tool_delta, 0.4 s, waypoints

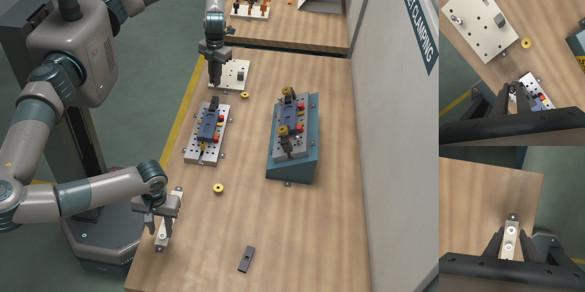R -168 1038 638, 0 100 0, -98 0 18, 42. L -9 960 1282, 0 100 0, 78 0 -62, 17. Base. Camera 1936, 1 72 69, 100 -1 0

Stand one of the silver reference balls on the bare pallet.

R500500500500500500500 L373596488500499558484 B500500500
